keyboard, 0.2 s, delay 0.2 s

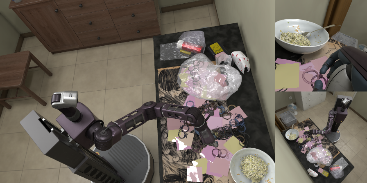R 113 1286 407, 44 90 1, 13 -5 -99, 6, tips 14 26 91, 15 53 91, 6 37 62, -8 34 55, -18 33 50. Camera 1375, -20 84 50, 97 23 0

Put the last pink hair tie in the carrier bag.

> f2 s1 e1
